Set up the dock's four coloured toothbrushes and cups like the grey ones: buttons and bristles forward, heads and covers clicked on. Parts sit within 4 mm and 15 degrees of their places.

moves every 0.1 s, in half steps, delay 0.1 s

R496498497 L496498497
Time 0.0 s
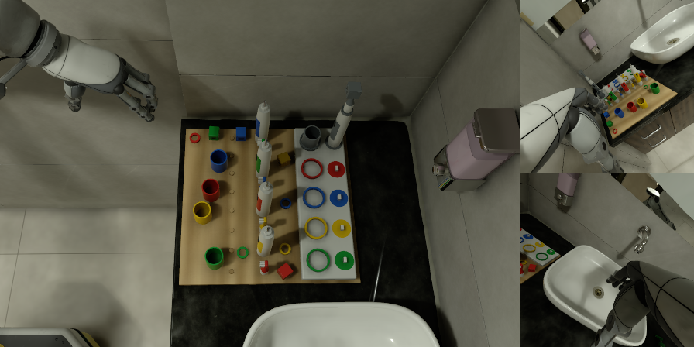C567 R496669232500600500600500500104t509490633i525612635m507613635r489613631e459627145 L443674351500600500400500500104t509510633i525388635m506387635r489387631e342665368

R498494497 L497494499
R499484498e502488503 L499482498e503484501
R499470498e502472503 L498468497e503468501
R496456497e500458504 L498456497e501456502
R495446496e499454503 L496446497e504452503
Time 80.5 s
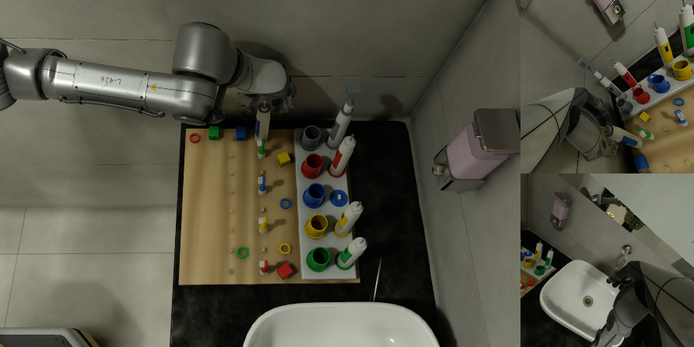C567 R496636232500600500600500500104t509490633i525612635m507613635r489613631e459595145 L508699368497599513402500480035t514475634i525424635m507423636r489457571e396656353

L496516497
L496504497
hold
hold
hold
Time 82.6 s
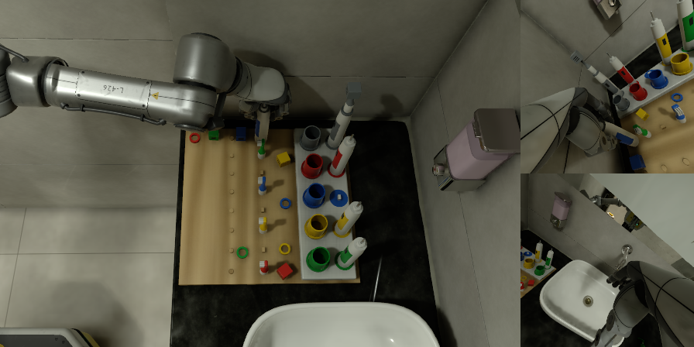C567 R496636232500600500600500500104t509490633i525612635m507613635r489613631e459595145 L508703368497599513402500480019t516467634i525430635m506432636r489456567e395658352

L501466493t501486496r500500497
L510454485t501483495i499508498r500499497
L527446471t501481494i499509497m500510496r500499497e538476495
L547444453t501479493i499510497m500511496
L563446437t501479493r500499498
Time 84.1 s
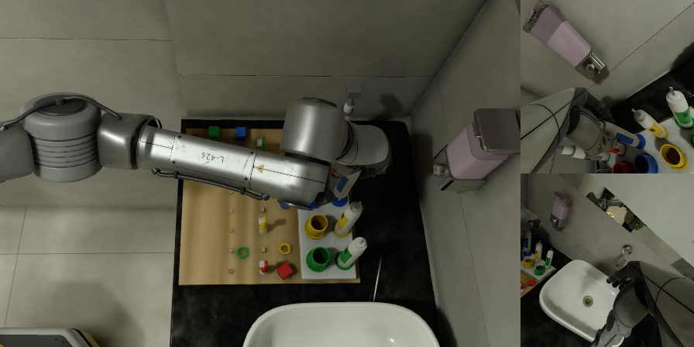C567 R497636231500600500600500500104t509490633i525612635m507613635r489613631e459594145 L547692332497599513402499480018t516466634i526431635m507433635r488454560e435650326

L496516500t501479493
Lt501479493
Lt501479493
Lt501479493
Lt501479493
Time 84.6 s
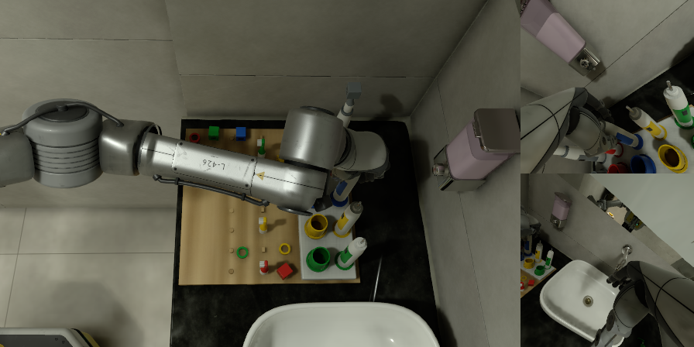C567 R496636232500600500600500500104t509490633i525612635m507613635r489613631e459594145 L547695333497599513402500480018t516466634i526431635m507433635r488454560e435652324

Lt501479493
L496498497499502498500t501479493
L497500499499504498500t501479493
L497504499499504498500t501479493
L497508499t501479493
L496512497t500480493
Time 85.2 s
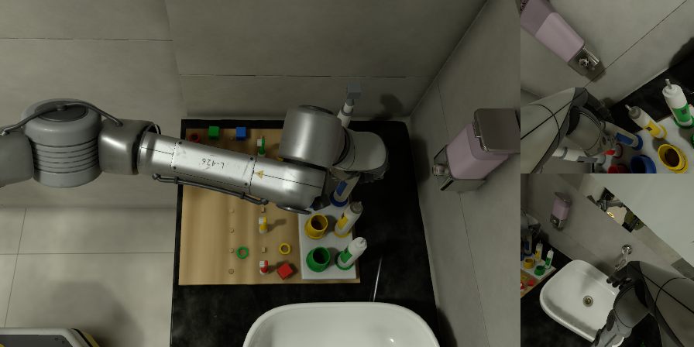C567 R496636232500600500600500500104t509490633i525612635m507613635r489613631e459594145 L547696333498599513402501482018t516466634i526431635m507433635r488454560e434652324

L496514497t500480493
L498510497t500479493
Lt500479493
Lt500479493
Lt500480493
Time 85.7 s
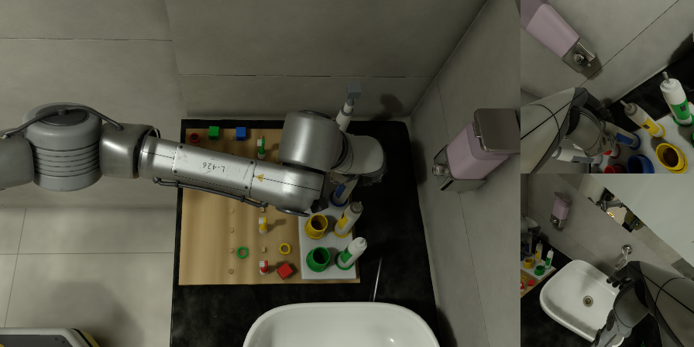C567 R496636232500600500600500500104t509490633i525612635m507613635r489613631e459594145 L547700333499599513402501482018t516466634i526431635m507433635r488454560e434653323

Lt500480493
Lt500489497i499505499m500505498
L496496497t500499500i500500501m500501500
Lt500501500i500499500m500499500
hold
L496498497t500500499i500499499m500499499
Lt500501500i500499500
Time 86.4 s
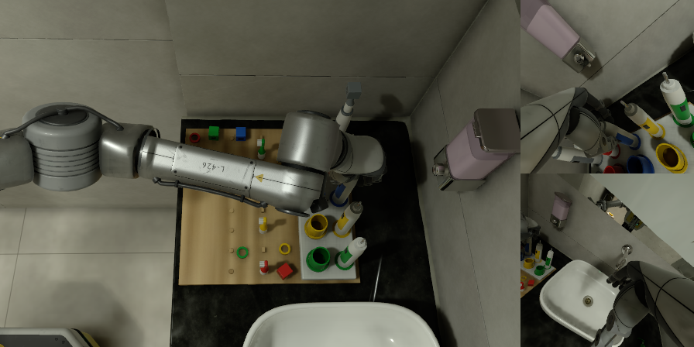C567 R496636232500600500600500500104t509490633i525612635m507613635r489613631e459594145 L547700333499599513402501482022t515469634i526430635m507431636r488454560e434653323

Lt499505500i500495500m500495500r500500501
Lt499507500i500494500m500493500r500502505
Lt499505500r501503507
Li500498500r501503507
L496488497r500501506
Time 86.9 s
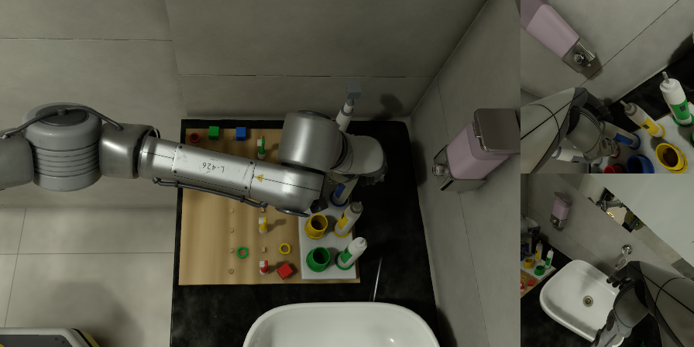C567 R496636232500600500600500500104t509490633i525612635m507613635r489613631e459594145 L547700333499599513402501482035t514475634i526424635m507424635r489456564e434653323

L496474497i500501500r500500504
L496460497
L496450497r500500501
L496448497r500500501
L496454497
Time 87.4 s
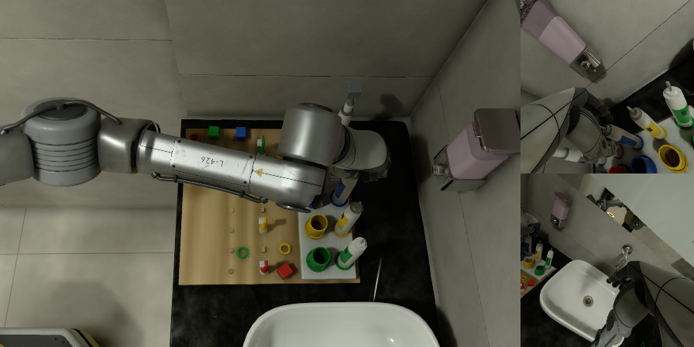C567 R496636232500600500600500500104t509490633i525612635m507613635r489613631e459594145 L547693332499599513402501482035t514475634i526424635m507423635r489457571e434651325

L496470497
hold
hold
hold
Lt500501500i500498501m500501500
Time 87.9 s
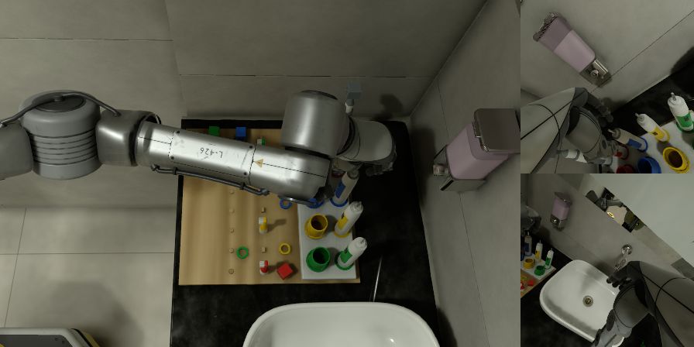C567 R497636232500600500600500500104t509490633i525612635m507613635r489613631e459594145 L547687333499599513402501482035t514475634i526424635m507423635r489457571e435649326

Lt498508502i498489503m499509496
Lt497520502i496476502m499526475
Lt495529500i493470499m499527459
Lt496526497i494476496m503516458
Li495487497m502505474
Li497496498m500501487
